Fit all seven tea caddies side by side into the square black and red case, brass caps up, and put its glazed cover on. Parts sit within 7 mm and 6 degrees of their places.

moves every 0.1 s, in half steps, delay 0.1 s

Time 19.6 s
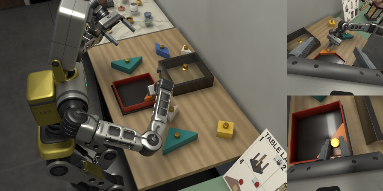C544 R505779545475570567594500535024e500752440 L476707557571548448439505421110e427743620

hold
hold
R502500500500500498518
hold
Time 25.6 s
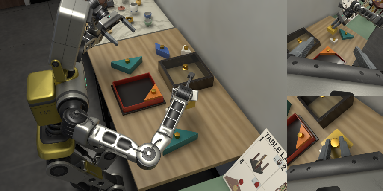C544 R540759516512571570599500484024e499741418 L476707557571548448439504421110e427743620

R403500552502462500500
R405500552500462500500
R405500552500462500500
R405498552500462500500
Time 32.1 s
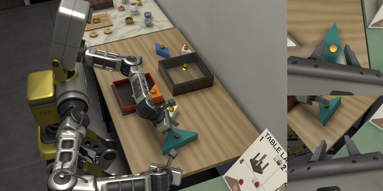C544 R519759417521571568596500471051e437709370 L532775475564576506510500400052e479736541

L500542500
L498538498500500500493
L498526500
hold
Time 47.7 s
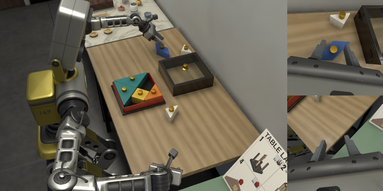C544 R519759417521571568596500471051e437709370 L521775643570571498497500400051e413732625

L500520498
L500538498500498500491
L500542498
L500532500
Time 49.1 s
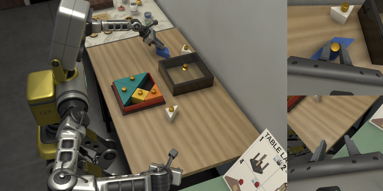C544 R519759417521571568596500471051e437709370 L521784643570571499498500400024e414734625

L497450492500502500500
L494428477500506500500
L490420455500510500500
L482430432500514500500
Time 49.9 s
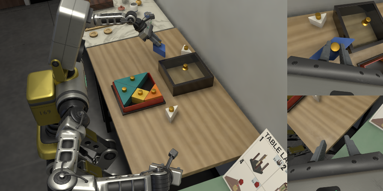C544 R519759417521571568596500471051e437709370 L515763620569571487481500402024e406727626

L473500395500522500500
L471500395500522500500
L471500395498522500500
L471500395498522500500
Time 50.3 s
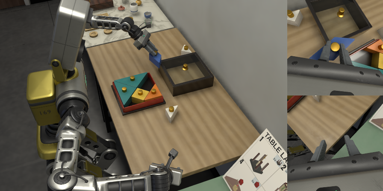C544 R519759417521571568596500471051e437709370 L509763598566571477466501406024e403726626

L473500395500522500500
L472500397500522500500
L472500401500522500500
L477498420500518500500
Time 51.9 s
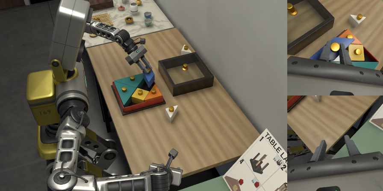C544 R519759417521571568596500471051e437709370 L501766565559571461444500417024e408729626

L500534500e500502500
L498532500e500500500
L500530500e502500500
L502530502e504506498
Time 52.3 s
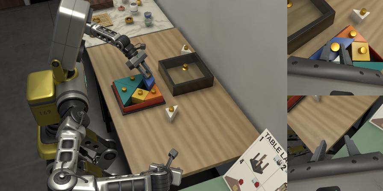C544 R519759417521571568596500471051e437709370 L500773565559571461444500417024e408730626

L504530504
L502528504
L502522500
L502512500
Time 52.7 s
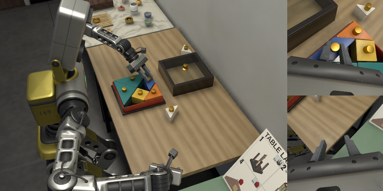C544 R519759417521571568596500471051e437709370 L501779566559571461444500417024e408732626

hold
hold
L500502500500500500518
hold
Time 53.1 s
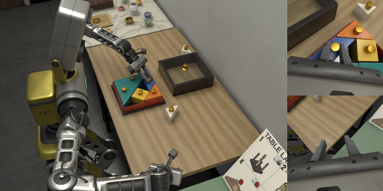C544 R519759417521571568596500471051e437709370 L501780565559571461444500417026e409732626

hold
L500500500
L502486502
L504462504500498500500
L520454526500492500500
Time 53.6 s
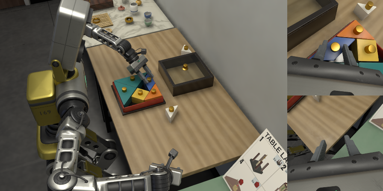C544 R519759417521571568596500471051e437709370 L501780566559571461444500417042e408732626

L545468558500480500503
L565484584500474500500
L571494590500472500500
L571498592500470500500
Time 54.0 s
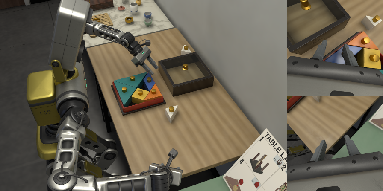C544 R519759417521571568596500471051e437709370 L510773577563571468455500411045e410731626

L571500592500470500500
L569500592500470500503
L569500592502470500500
L571500592502470498500
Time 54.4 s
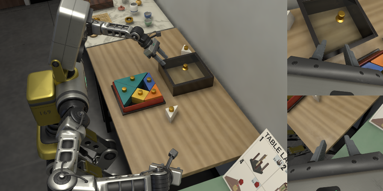C544 R519759417521571568596500471051e437709370 L525772596568571482475499403048e417734625

L571500592500470498500
L568500594500470500500e558504483
L568500594502470500500e562498479
L569500592502470500504e569500472
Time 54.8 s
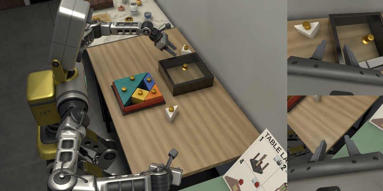C544 R519759417521571568596500471051e437709370 L540772617570571497497499400048e429736621

L569500592500470498500
L558506579500474498500
L541516558502480500500
L525518534502488500500
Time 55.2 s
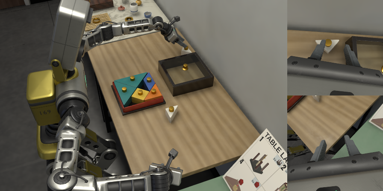C544 R519759417521571568596500471051e437709370 L553773635570571512518499402052e444736614

hold
L502502504
hold
hold
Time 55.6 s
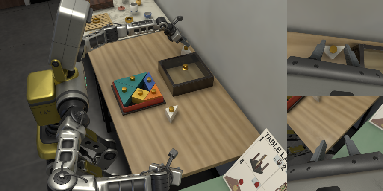C544 R519759417521571568596500471051e437709370 L556775640569571516523500403052e449736611

hold
L500520498500498500497
L500538498500498500490
L502542498
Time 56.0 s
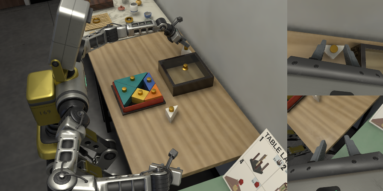C544 R519759417521570568596500471051e437709370 L556778640569571516524500403041e449737611

L502532500
L500518500
hold
L500500500
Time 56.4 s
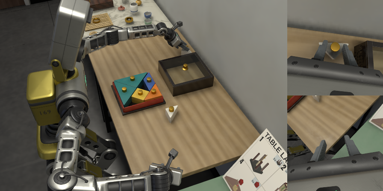C544 R519759417521571568596500471051e437709370 L557784640569571516524500403042e450740610

L500500500502500500468
hold
hold
hold
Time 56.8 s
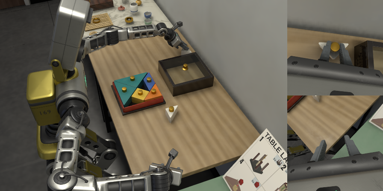C544 R519759417521571568596500471051e437709370 L557784640569571517524501403023e450740610

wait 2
L498474498
L497448494500502500500
L489422483500508500500
L481412468500514500500
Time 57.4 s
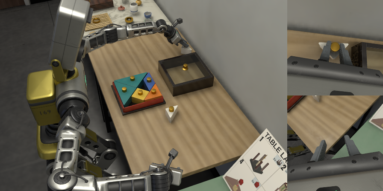C544 R519759417521571568596500471051e437709370 L556777639569571516522501403023e449738611

L466418447498524500500
L454440428498530500500
L445466417500534500500
L443486411500538500500
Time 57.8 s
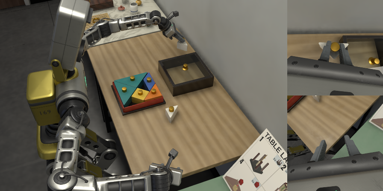C544 R519759417521571568596500471051e437709370 L548761626571571504505500400023e440733618

L441496411500540500500
L441500411500540500500
L441502409498538502500
L441502409498538502500
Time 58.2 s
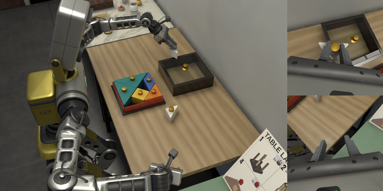C544 R519759417521570568596500471051e437709370 L535760607569571484477501403023e428733622

L439502411500538500500
L439502411500538500500
L439500411498540500500
L439502411498540500500
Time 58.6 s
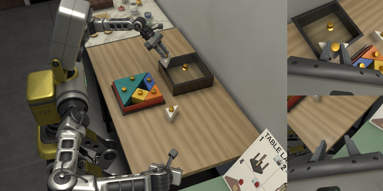C544 R519759417521571568596500471051e437709370 L523760588562571466451501413023e420732624

L437500412500538500500
L437500410500538502500
L437500412500538502500
L437502414498538500500
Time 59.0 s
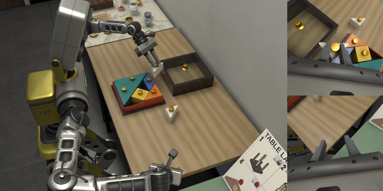C544 R519759417521571568596500471051e437709370 L509760569550571450429501430023e417732625

L437500414498538500500
L437500414500538500500e512500499
L437500414500538500500
L437500416500536500500
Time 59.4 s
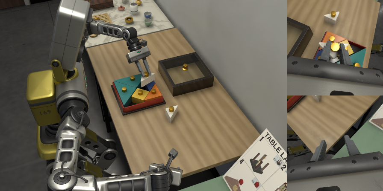C544 R519759417521571568596500471051e437709370 L496760551534571438412501453023e418732625

L437502416498536500500
L440504421500536500500
L451512436500528502500
L465516457500520500500
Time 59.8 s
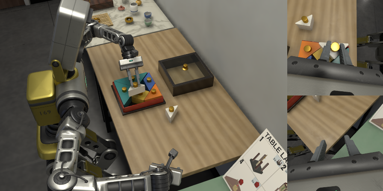C544 R519759417521571568596500471051e437709370 L483761533517571431403501477023e424735623

L482512478
L495504494
hold
hold
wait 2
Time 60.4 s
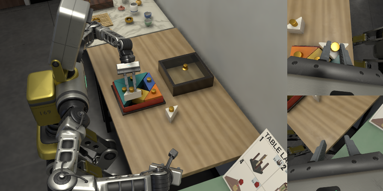C544 R519759417521571568596500471051e437709370 L479763529512571430401501483023e427737622

L502500500
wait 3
L500518502
L500536502
L500538500
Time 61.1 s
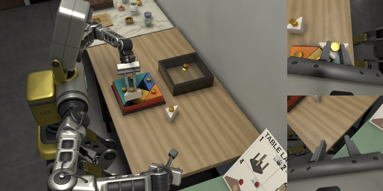C544 R519759417521571568596500471051e437709370 L479765529512571431401501483023e427738622

L500534500
L500530500
L500530500
L498532500
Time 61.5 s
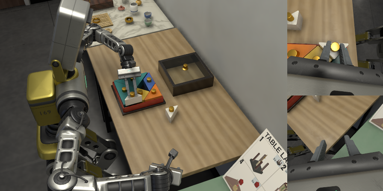C544 R519759417521571568596500471051e437709370 L480772529512571430401501483023e426740621

L500532500
L500528502
L500522500
L500512500
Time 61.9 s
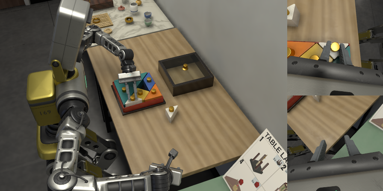C544 R519759417521571568596500471051e437709370 L479779529512571430401501483023e425743621

hold
hold
L500502500500502500519
hold
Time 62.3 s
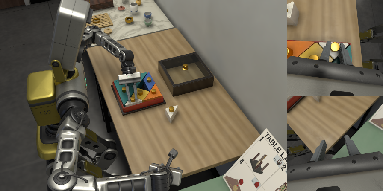C544 R519759417521571568596500471051e437709370 L479780529512571430401501483023e424743621

hold
hold
L502488500
L508466497
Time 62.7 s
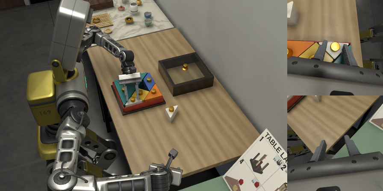C544 R519759417521571568596500471051e437709370 L479780529512571430401501484042e425744621

L531458489502504500500
L562466479504508502503e577500472
L587478473504510502504
L597490470504510500500
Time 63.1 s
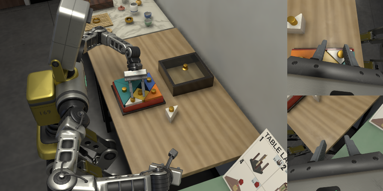C544 R519759417521571568596500471051e437709370 L489773526508572431401500488046e433743618

L597498468506510500500
L597502468506510500500
L597502468506510500505
L597504470506510499500
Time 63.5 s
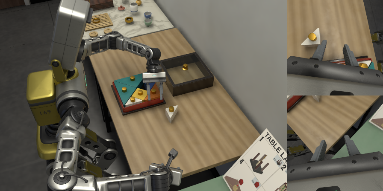C544 R519759417521571568596500471051e437709370 L510772519502574433400499496051e454744605

L584508475504510498500
L562518481502506498500
L535520489502502498500
L514512497
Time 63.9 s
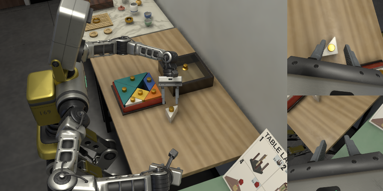C544 R519759417521571568596500471051e437709370 L526775514498576435400499503051e467742591

hold
L500500502500500500500
hold
hold
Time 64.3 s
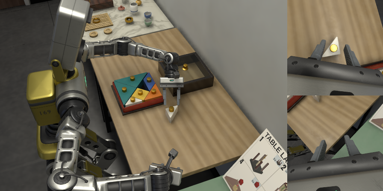C544 R519759417521571568596500471051e437709370 L526776514498577436400500503051e468742589

L500518498500500500497
L500538498
L500544500500500500494
L500534502
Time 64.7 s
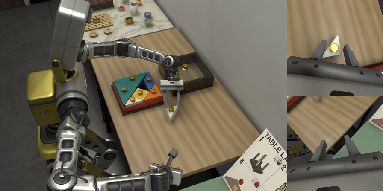C544 R519759417521571568596500471051e437709370 L526781514498577436400500503042e467744589

L500518500
L500506500
hold
L500500500500500500468
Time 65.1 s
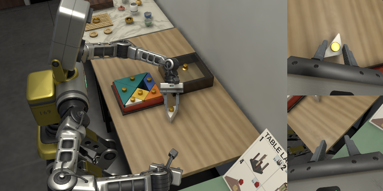C544 R519759417521571568596500471051e437709370 L526784514498577436400500503042e467746588

L500500500
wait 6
L498500500
hold
hold
